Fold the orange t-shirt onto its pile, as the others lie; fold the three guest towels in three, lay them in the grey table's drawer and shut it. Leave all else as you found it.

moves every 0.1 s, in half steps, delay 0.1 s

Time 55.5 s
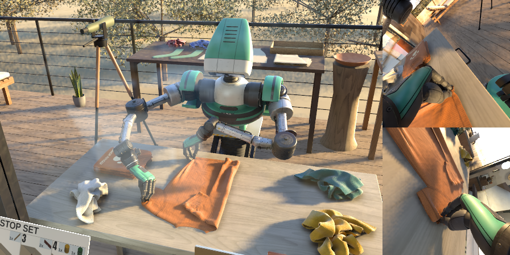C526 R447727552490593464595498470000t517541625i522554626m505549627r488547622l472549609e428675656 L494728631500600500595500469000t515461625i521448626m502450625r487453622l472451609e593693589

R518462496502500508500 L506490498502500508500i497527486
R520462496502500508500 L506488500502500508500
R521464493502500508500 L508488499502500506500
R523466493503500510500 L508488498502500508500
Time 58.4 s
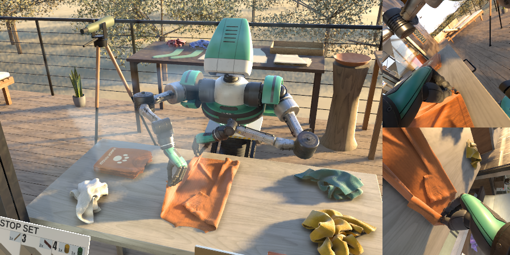C526 R475703543465589471592527471000t517541625i522554626m505549627r488547622l472549609e441659638 L502720628472596509591529470000t515460625i522447626m502451625r487453622l472451609e617696594

R522500495502500506500e515488487 L508500499502500506500
R531502492501498508500e520486483 L510500499502500508500
R541504489503498510500 L513502496503500510500
R546506487504500511500 L515502495504498511500
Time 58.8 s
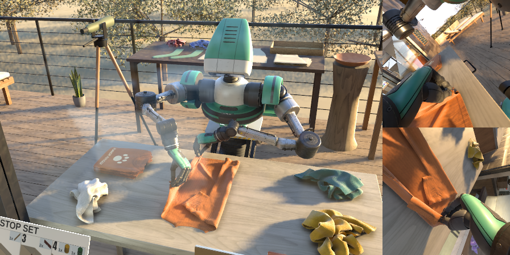C526 R479704541462588473591531472000t517541625i522554626m505549627r488547622l472549609e444657635 L504720628469595510590532471000t515460625i522447626m502451625r487453622l472451609e620696595

R549510484504500513500 L518502496504498513500
R549512484502500514500 L518504496504500513500
R548514486502500514500 L515504495506502513500
R546514487504500513500 L513506496506500511500
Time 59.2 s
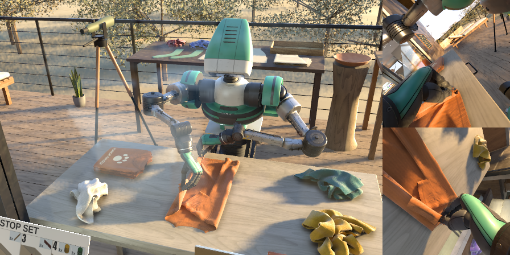C526 R488706538454585475588540474000t517541625i522554626m505549627r488547622l472549609e453656629 L507721627461591513587541472000t515459625i522447626m502451625r487453622l472451609e628697599

R544516486504500511500 L513506496504500511500
R542520486504500511500 L514506498503500510500
R541524489502500512500 L514506498502500508500
R541528489502500512500e555502482 L514506498502500508500
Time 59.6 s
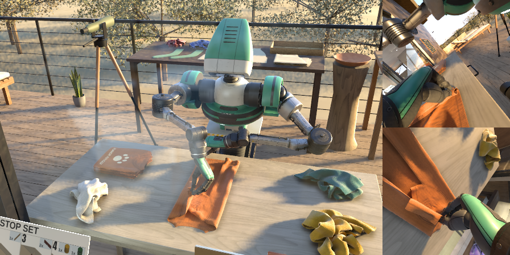C526 R499710535445581478583550475000t517541625i522554626m505549627r488547622l472549609e468657622 L510722626453587516583550473000t515459625i522447626m502451625r487453622l472451609e636696603

R539532489504500511500 L513508496502500508500
R536534488504498511500 L511508496502500508500
R532536489503498510500e553530489 L510508497502500508500
R527530491501500508500e546528491 L509506495502498506500
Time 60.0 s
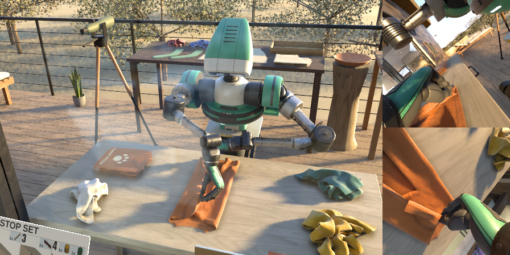C526 R506717533438576480579557477000t517541625i522554626m505549627r488547622l472549609e480661618 L512723625448584517580555474000t515459625i522447626m502451625r487453622l472451609e640695606

R520524496500500506500 L506506498501498504500
R512514498501500504500 L504504501501500504500
R506508498501500502500
hold
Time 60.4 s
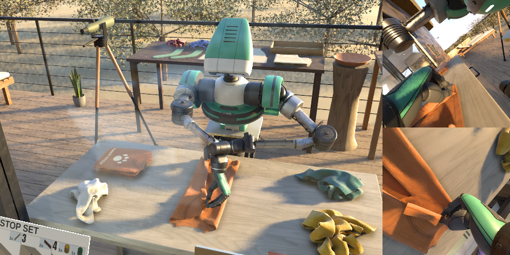C526 R510721532436574481576560477000t517541625i522554626m505549627r488547622l472549609e486663618 L513725625446582518578557475000t515459625i522447626m502451625r487453622l472451609e641695608

R500500500
hold
hold
hold
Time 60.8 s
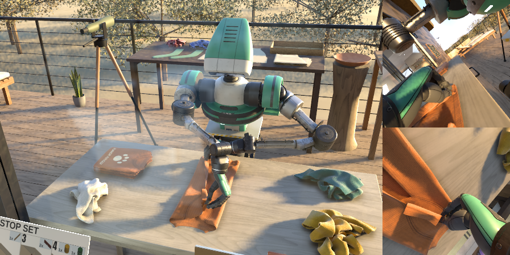C526 R510722532435574481576561477000t517541625i522554626m505549627r488547622l472549609e486664618 L514725625445582518578557475000t515459625i522447626m502451625r487453622l472451609e641695608

hold
R500500500 L501498502
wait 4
Rt503535480i497480490m500490493r500502500l499502500 Lt505463479i497524488m503508495r500498500l500498500
R500498500t500513493i498496497m499505498r500508500l498509501 Lt502482491i499510495m502499498r500492500l499493501
Rt498486499i499516500m498522499r498527502l498522501 Lt500506498i499491499m501487500r499483500l499483500
R500496500499500498500t498476501i499518500m499524500r499530501l501526500 Lt500515500i499486500m501484501r500486500l500482500
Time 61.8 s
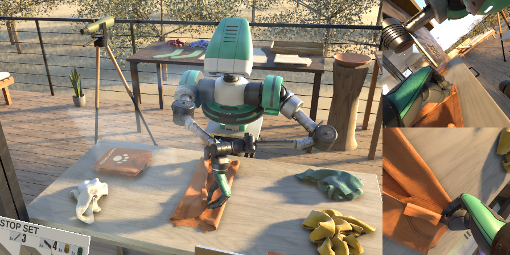C526 R510722532435574481576561477000t517542624i522556626m506552625r488552622l471555610e487664618 L514724625445582518578557475000t515459624i522446626m503448625r487448622l472447610e641695608

Rt499471501i499521499m499520499r500520499 Lt500517500i499485499m501484500r501492499
R500496500499500496500t500484500i500511499m499510499r501507498 Lt500512501i500491500m501492500r501493500l501494499
R501496502t500495500i500504500m499504500l501503499 L500498500499500498500t500504501i500498500m500498500r500495500
R501494502499500496500t500501500 Li500501500
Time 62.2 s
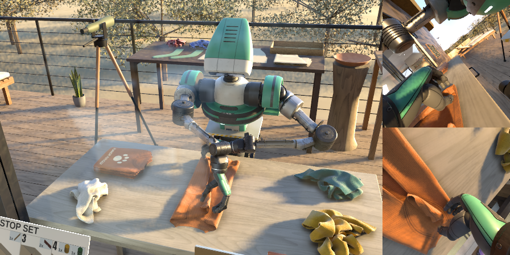C526 R510721531437575480577559477044t515516624i521577625m504575625r487577622l472577610e485663618 L514724625445582518578557475027t515474624i521432625m504432625r488436621l472431609e641695608

R501494502499500496500 L499500498t500499500l500499500
R498496501499502496500
R501498502498502494500 L502500499
R501498502498500492500 L503498501499502498500
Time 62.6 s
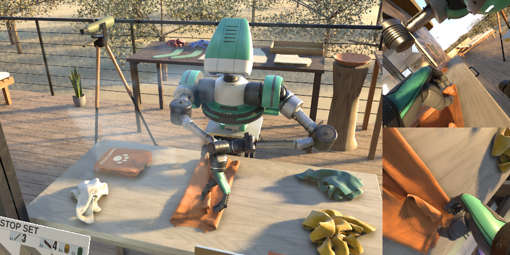C526 R510721532438576480579557476044t515517624i521576626m504577625r487577622l472579609e483663618 L514724625446582518578557475026t515474625i521433625m504432625r487432621l472430609e641695607

R497498503499500484500 L504498499498502494500
R491498505498502473500 L506498498498500492500
R488498508498502469500 L508500498497500490500
R487498511498502467500 L508500498497500490500
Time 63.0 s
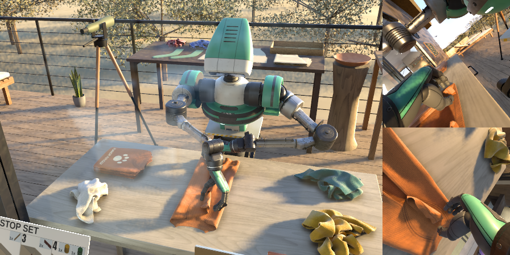C526 R510720532450584479586544474044t515517624i521576626m504577625r487577622l472579609e473665620 L515724624450585517581553474026t515474624i521433625m504432625r487432621l472430609e641694607

R489498510498502467500 L511500496497500490500
R487500511498502469500 L513500496497500490500
R488500508498502469500 L511500496496500489500
R488500508496502470500e454520521 L511500496496500489500
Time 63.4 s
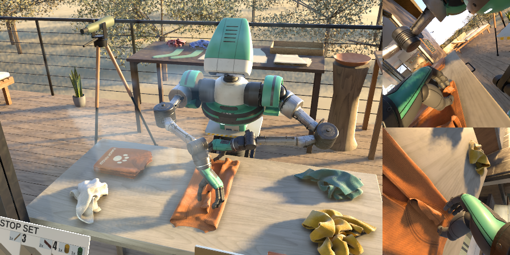C526 R508720534468592478593525473044t515517624i521576626m504577625r487577622l472579609e464668623 L517725623455588515584547473026t515474624i521433625m504432625r487432621l472430609e642692606

R490504509494500470500 L512502498494500483500e496486487
R490510509493500473500 L512504498493500477500e487484481
R492512507492500475500 L510502497490500476500
R496514506493500477500 L510502497492500475500
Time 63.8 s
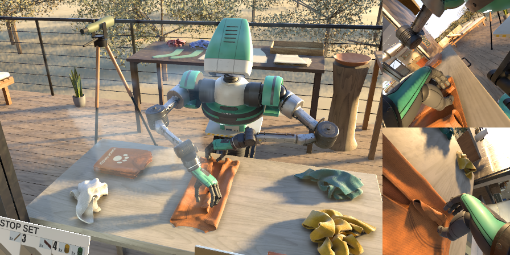C526 R507722536491596474596501471044t515517624i521576626m504577625r487577622l472579609e453675630 L520726622468594511590533471026t515474624i521433625m504432625r487432621l472430609e640689603

R506510500495500485500 L510500497493500477500
R517506494 L510498497493500479500
R535502491 L510498497493502479500
R542502488 L510498497493502479500
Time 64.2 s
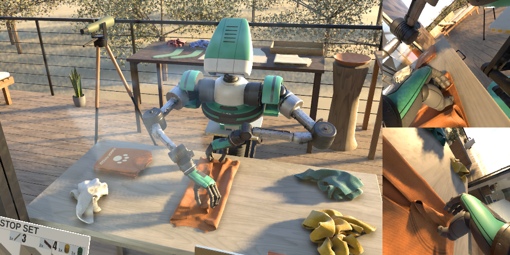C526 R508724536500596471595492471044t515517624i521576626m504577625r487577622l472579609e453678631 L523726622482598506594519470026t515474624i521433625m504432625r487432621l472430609e636688600

R546500485 L508498498494500481500
R544500486 L508498499494500481500
R546498487 L510496497493500479500
R544498488 L511494496493500477500
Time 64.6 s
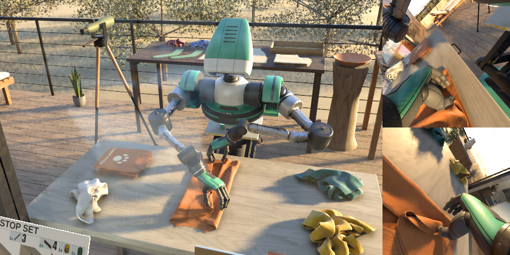C526 R519724533499596471595492471044t515517624i521576626m504577625r487577622l472579609e462678626 L525726621499600501595501469026t515474624i521433625m504432625r487432621l472430609e629686595

R540498487 L513492496493500477500
R534498489 L515490493493500479500
R527496491 L514488491496500487500
R516492493 L515486489
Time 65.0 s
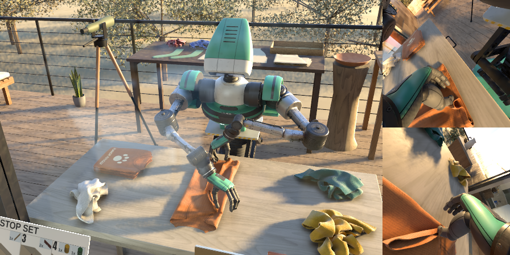C526 R527724530499596471596492471044t515517624i521576626m504577625r487577622l472579609e468678623 L529724619515599496594485470026t515474624i521433625m504432625r487432621l472430609e625683591

R511486494e510486492 L517484486500498500500
R507482496 L515482482
R504480494 L515482482501498502500
R503480495 L513482483501498502500
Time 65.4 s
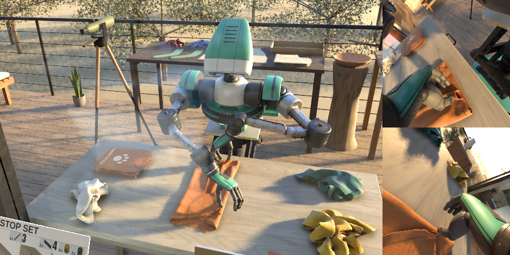C526 R529721529499596471596492471044t515517624i521576626m504577625r487577622l472579609e470675622 L532720616515599496594485471026t515474624i521433625m504432625r487432621l472430609e629681593

R501482496 L512484486501498502500
R501484496 L511486488501498502500
R499488498 L507490489
R499490498 L506492492
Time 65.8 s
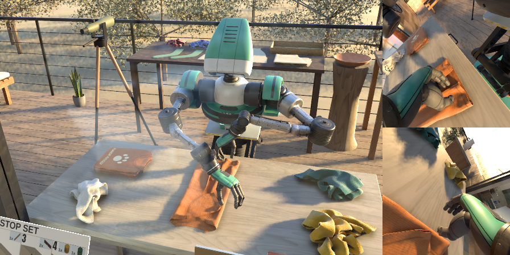C526 R529717527499596471595492471044t515517624i521576626m504577625r487577622l472579609e471674621 L535717613513599497595486472026t515474624i521433625m504432625r487432621l472430609e633679594

hold
hold
hold
R496498501500502500500t500502500i500498500m500499500r500498500l500498500 L504496499500498500500t500506500i500494500m500495500r500494500l500494500
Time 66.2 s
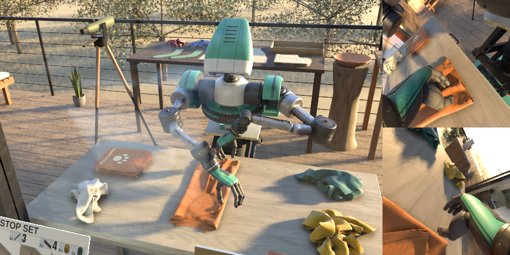C526 R529717527499596471595492471044t515517624i521576626m504577625r487577622l472579609e471673621 L535717612513599497595486472026t515474624i521433625m504432625r487432621l472430609e633679594

R492496502502504499500t500507499i500496499m500498499 L509494495500496500500t500507500i500493500m500493500r500493500l500493500
R487494504502506499500t500502500i500498500m500499500 L512494492499494503500
R483492506502508499500t500507499i500496499m500497499 L515492489499494504500
R479490507501510497500t500498500i500501500m500499500 L520490483501494504500
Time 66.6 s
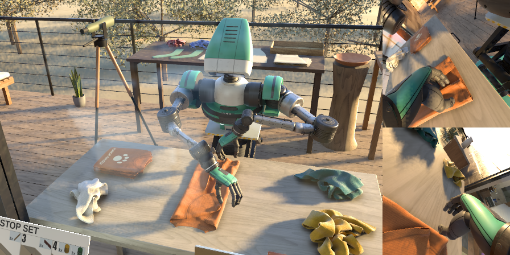C526 R527716528499596472594492468038t515521624i521574625m504575625r487575622l472577609e470673621 L537716611512599497596487475039t515480624i521426625m504426625r487426622l472424609e635678596

R475490506503512497500 L523488480501492504500
R470490506504514499500t500496501 L525486475501490504500
R466488507504516499500 L526484470499488504500
R465488507505518496500 L527484462499486504500
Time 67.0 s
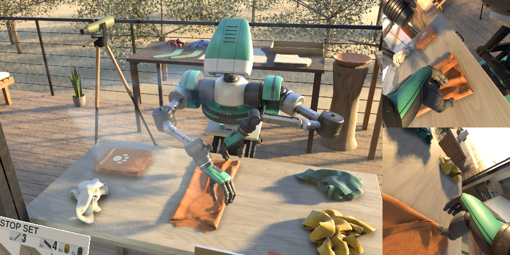C526 R520714529497597475590492458040t515519624i521574625m504574625r487575622l472577609e463672624 L543712605509600498598491483040t515481624i521426625m504425625r487425622l472423609e644675602

R460488507505520496500e468486512 L526484458500486506500
R460490507506520498500 L522486453502484506500
R458490505506522498500 L520486451502484506500
R458492505505522496500 L517488448500484506500
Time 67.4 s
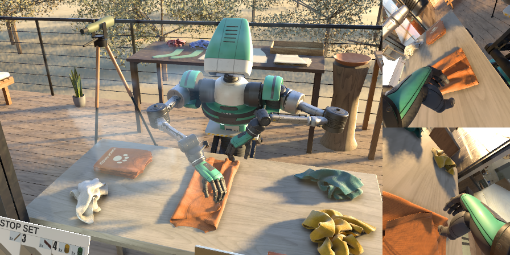C526 R513712531496598479584492446040t515519625i521574625m504574625r487575622l472577609e457670626 L547710596505600499600495492040t515481624i521426625m504425625r487425622l472423609e650673606

R459494505505522496500 L510492448500484506500
R459498503508522498500 L504496448500482506500
R458498501507524496500 L499498446501480504500e499494496
R458500501508528493500 L493498439501478502500
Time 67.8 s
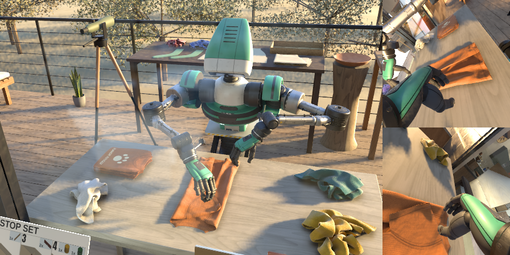C526 R504711532495599484573493432040t515519625i521574625m504574625r487575622l472577609e452669629 L549708585500600500600500505040t515481624i521426625m504425625r487425622l472423609e652672609

R456500500508530493500 L488498432503476501500
R455500498508530493500e486488509 L486500425503474501500
R454502496508530493500 L484500419502474499500
R456504493510530492500 L481500416500474500500
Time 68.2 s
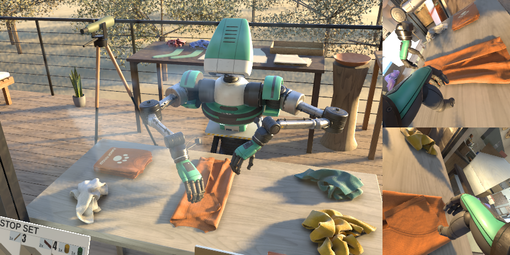C526 R493711531498600492554494416040t515519625i521574625m504574625r487575622l472577609e448667632 L546708568499600503597500525040t515481624i521426625m504425625r487425622l472423609e646673603

R458506493510530492500 L478500414501474502500
R462506493510530492500 L479498416501474502500
R467506494508530493500 L478498419500474500500
R475506494506528494500 L478498425500474500500
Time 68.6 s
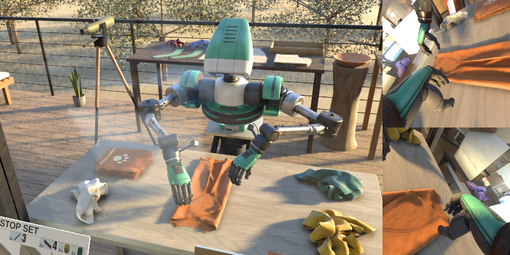C526 R485713530503600499533498406040t515519625i521574625m504574625r487575622l472577609e447667633 L542708550498600504590500543040t515481624i521426625m504425625r487425622l472423609e638675596

R481506494505524496500 L475500430500476500500
R487506494502516499500 L469506432498478501500e453498473
R490506495500510500500 L459510433496480501500e447496473
R488508496498510501500 L452512438496482501500
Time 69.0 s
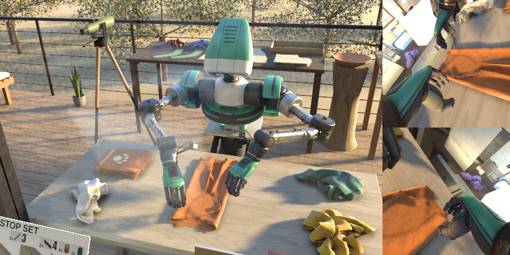C526 R482714529505600501520500402040t515519625i521574625m504574625r487575622l472577609e448667632 L535709535497600504582500558040t515481624i521426625m504425625r487425622l472423609e627675590

R488510495498510501500 L447516441496482501500
R490512495498508501500 L446522444496480501500
R492512494498508501500 L448524450496482499500
R494512496498508501500 L453522459496482499500
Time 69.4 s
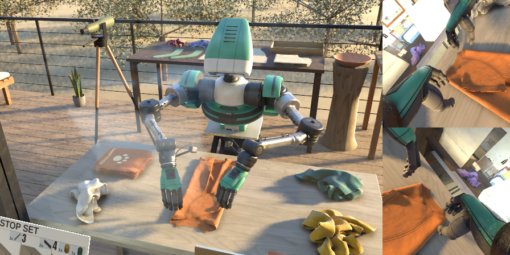C526 R480717527505600499513499401040t515519625i521574625m504574625r487575622l472577609e448667632 L524714523496600502573501568040t515481624i521426625m504425625r487425622l472423609e613676586

R495512497498508501500 L460520467496482501500
R498510501498508501500 L471520476496484501500
R498510501498508501500 L480520485496488501500
R500512500e500496500 L489516491498494501500
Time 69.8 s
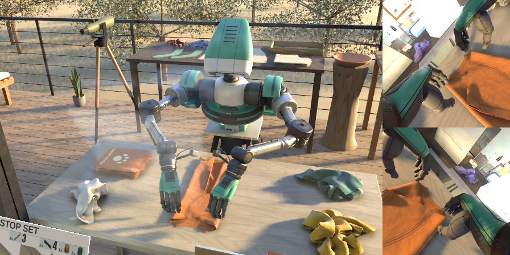C526 R479719527504600498508498400040t515519625i521574625m504574625r487575622l472577609e448668633 L518718517496600501565502576040t515481624i521426625m504425625r487425622l472423609e605677585

R500512500 L492516494
R500510500 L494516494
R500514500 L494516496
R500512500 L495512497
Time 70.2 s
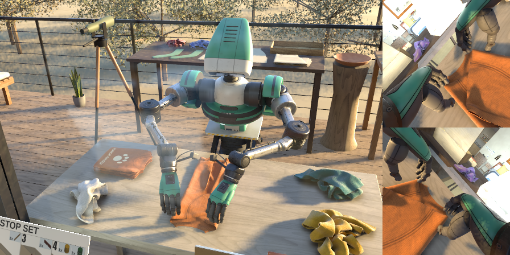C526 R479722527504600498507497400040t515519625i521574625m504574625r487575622l472577609e448668632 L516722515496600500564503577040t515481624i521426625m504425625r487425622l472423609e601678585

R498510501 L497510499
R498508501 L499510498
R500508500 L499510498
R500508500 L500508500
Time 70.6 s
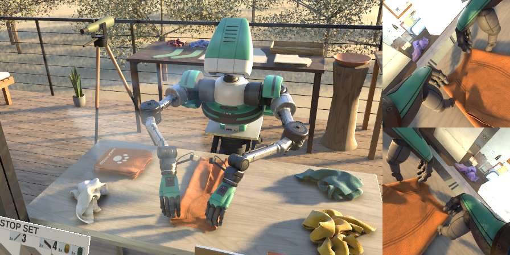C526 R479725527504600498507497400040t515519625i521574625m504574625r487575622l472577609e448669632 L515724515496600500564503577040t515481624i521426625m504425625r487425622l472423609e600679585

R500508500 L500506500
R500506500 L500506500
hold
R501502502 L501502502
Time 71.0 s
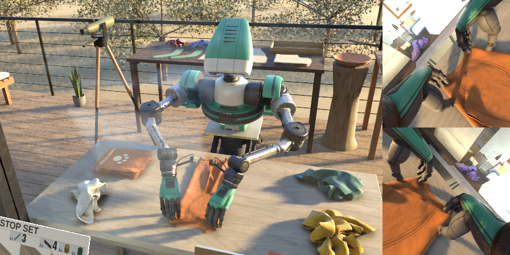C526 R479726527504600498507497400040t515519625i521574625m504574625r487575622l472577609e448670632 L515726515496600500564503577040t515481624i521426625m504425625r487425622l472423609e600680585

R501500502
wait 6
L500500500
R501502502 L498504501
R501504502 L498506501
